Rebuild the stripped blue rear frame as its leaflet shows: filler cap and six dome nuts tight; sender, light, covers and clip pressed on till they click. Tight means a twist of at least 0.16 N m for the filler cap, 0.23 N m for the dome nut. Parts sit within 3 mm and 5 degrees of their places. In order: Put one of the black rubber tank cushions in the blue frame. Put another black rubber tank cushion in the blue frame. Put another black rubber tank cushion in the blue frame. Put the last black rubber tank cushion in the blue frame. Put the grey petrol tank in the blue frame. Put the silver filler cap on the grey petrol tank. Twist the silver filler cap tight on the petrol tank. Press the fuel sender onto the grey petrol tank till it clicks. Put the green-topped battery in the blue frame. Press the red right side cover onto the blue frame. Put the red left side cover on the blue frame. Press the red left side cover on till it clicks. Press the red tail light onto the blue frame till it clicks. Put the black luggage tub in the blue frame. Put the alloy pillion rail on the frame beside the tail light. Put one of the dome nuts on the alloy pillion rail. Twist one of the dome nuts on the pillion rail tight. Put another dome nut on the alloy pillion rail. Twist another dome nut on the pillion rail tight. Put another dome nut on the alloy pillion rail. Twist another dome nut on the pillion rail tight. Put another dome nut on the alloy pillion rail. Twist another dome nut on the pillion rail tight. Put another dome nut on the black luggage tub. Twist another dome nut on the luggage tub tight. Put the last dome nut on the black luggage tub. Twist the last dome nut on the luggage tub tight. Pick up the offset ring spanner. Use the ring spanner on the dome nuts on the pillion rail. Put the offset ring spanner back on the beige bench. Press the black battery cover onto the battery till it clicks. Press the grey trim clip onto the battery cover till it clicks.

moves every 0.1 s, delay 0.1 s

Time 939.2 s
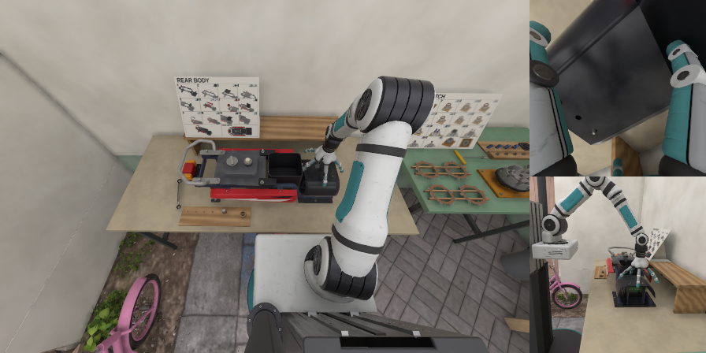C557 R574692390499600502502498600158t500381627i598469639m568594630r431595629l392467633e559553323 E500557

Ri503498499
Ri502499500
Ri502500500
Ri502500499
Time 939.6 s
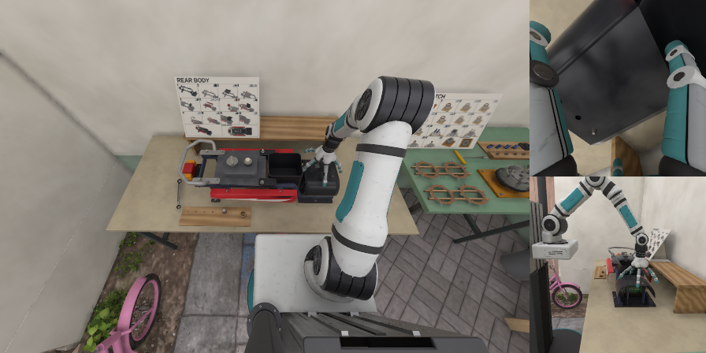C557 R574692390499600502502498600158t500381627i598469641m568594630r431595629l397468636e560553323 E500557

Ri502501498
Ri505501496
R500499499i506500495
R503494497i505500495
R505487495i505500496
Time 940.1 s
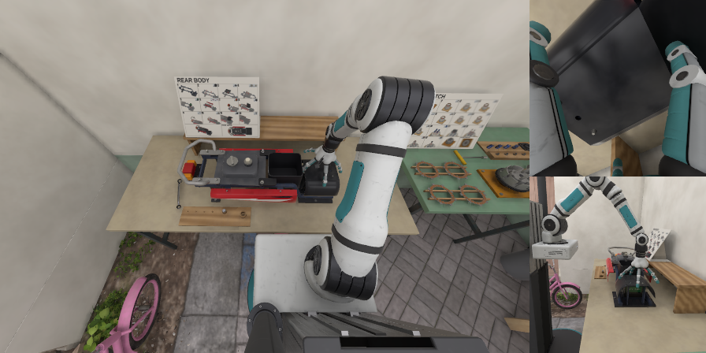C557 R574692390499600502501498600158t500381627i598470639m568594630r431595629l397468636e560553323 E500557

R510484490499500500500i503500498
R514484487498500499500i498499502l501500500
R515487487i496499504l501499500
R513491488
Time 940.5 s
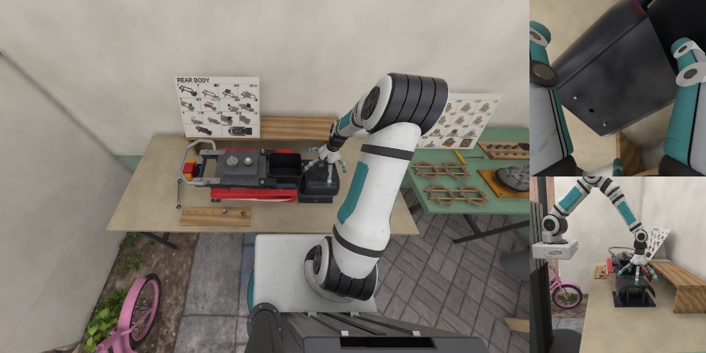C557 R579686386499600501501499600158t500381627i601469637m568594630r431595629l398468637e561548317 E500557

R508495492l500499500
R504498497i498500501
hold
hold
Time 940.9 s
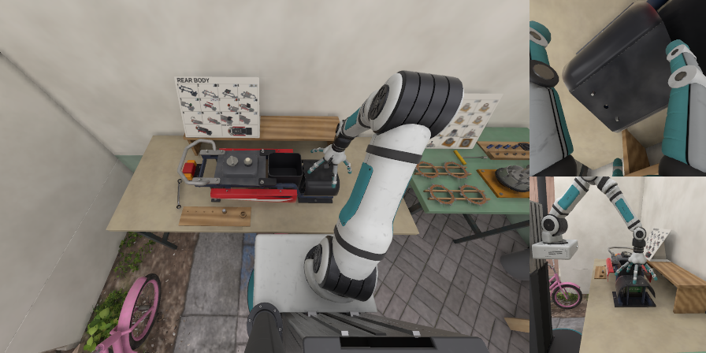C557 R581684384500600501501499600158t500381627i598469640m568594630r431595629l398467636e562548316 E500557

Rt500501501i493502504m497495504l507502505
Rt500514511i487504506m492489510r508489510l517505509
Rt500525518i483505508m490486511r510487511l517505509
R500499499t500520514i482505507m490486510r510486511l517506508
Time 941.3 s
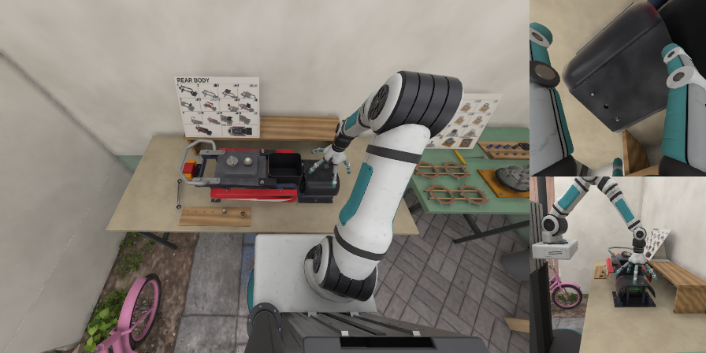C557 R581684384500600501501499600158t500385630i592471643m565590634r433593632l404469641e562548316 E500557

Rt500528514i482506506m490486509r510486509l518506506
Rt500529511i482506504m489485507r510485508l518506505
Rt500530509i482506503m489485506r511485507l518506504
Rt500531505i482506501m489485505r511485505l518506502
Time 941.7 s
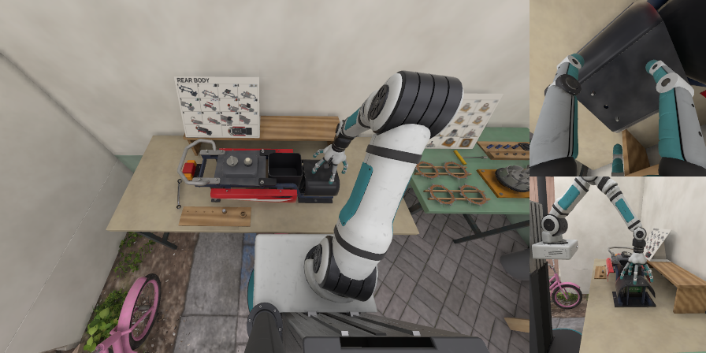C557 R581684384500600501501499600158t500420651i570477651m553572646r446574645l427476650e562548316 E500557

Rt500529502i482506500m489485503r511485504l518506501
Rt500522499i482506499m489485502r511485503l518506500
Rt500515498i482506498m489485501r511485502l518506499
Rt500511497i482506497m489485500r511485501l518506498
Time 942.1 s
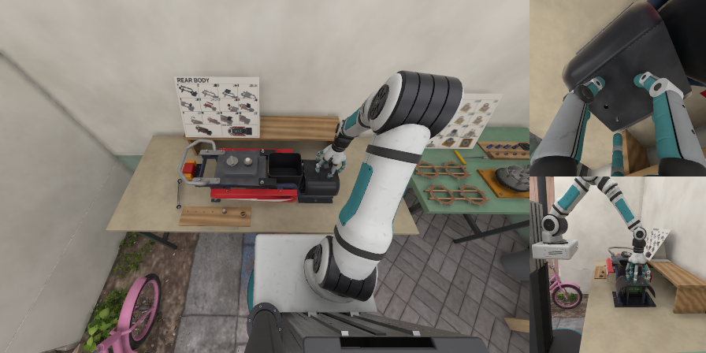C557 R581684384500600501501499600103t500457655i548485652m539554651r459556651l448483652e562548316 E500557

Rt500512496i496501498m499499498r500500498l502501498
Rt500511494i485505496m489485497r511485498l516505496
Rt500510494m491487499r511485498
Rm492489500r510487499l513504498
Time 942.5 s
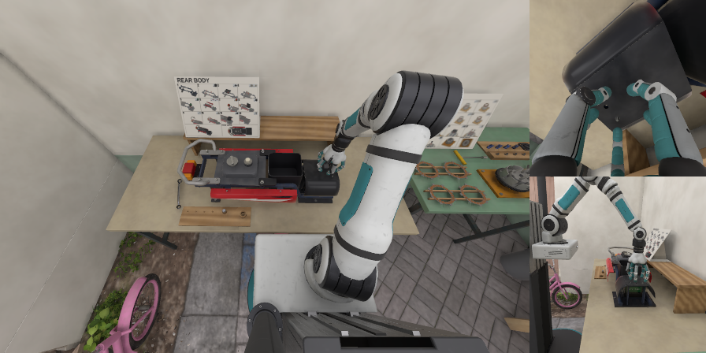C557 R581684384500600501501499600073t500472650i533489649m530542650r468544651l463488650e562548316 E500557

Rm493490499r509488498l509503498
Rm492489498r508489498
Rm492489498r508489498
Rm494492498r506491498
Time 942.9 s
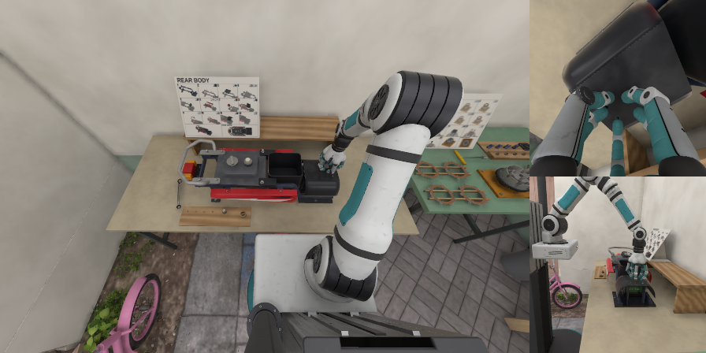C557 R581684384500600501501499600042t500478646i522493647m519526649r481527649l477493647e562548316 E500557

hold
hold
R500504499
R500508499
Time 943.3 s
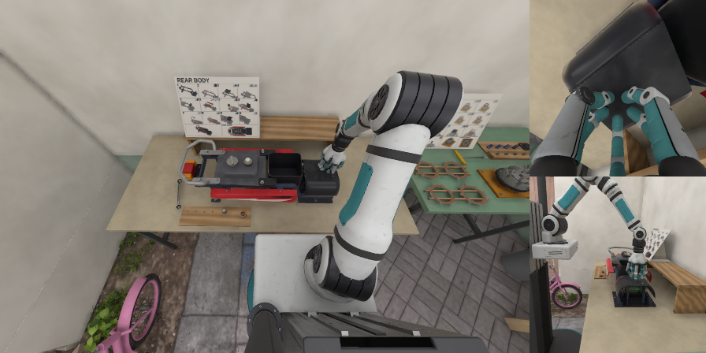C557 R581684384500600501501499600029t500478646i522493647m514519647r486518647l479493646e562548316 E500557

R500509499
R501508499
R501506499
R500505499
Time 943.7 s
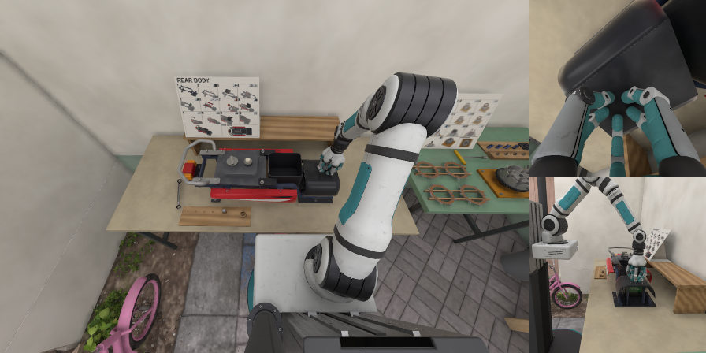C557 R581688384500600501501499600029t500478646i522493647m513518647r487518647l479493646e562549318 E500557

R500506499r500501500
R500507499i499500500m499500500
Rt500499501i499501501r500502500l500500501
Ri498501501
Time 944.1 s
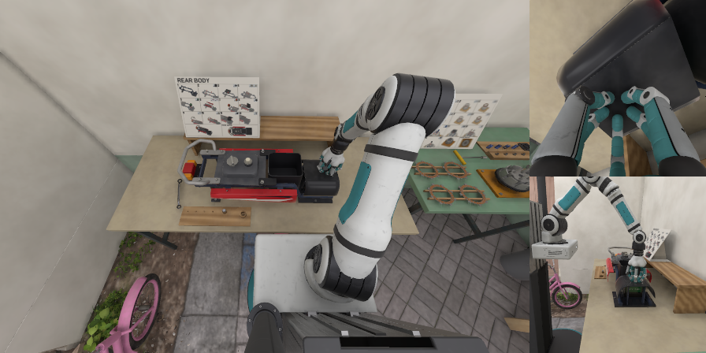C557 R581689384500600501501499600028t500478646i522493646m513518646r487518646l479493646e563550319 E500557

Rt500498502m499500501r500502501l500499501
Rr500500501
hold
R500501498t500499499i500500499m501500499r500498499
R500495498r500497499l499500500
R500487498t500499499i501500498l499500499
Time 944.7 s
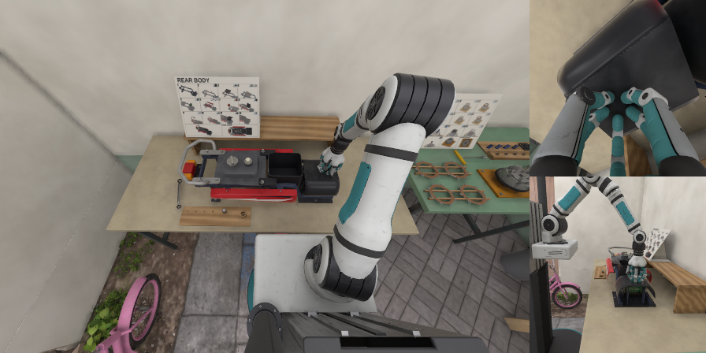C557 R581688384499600500501500600028t500477646i521493646m513518646r487518646l479493647e562549318 E500557

R501482499i501500500r500499500
R501487499t500500501r500501501
R500495499l500500501
R500499499r500501500
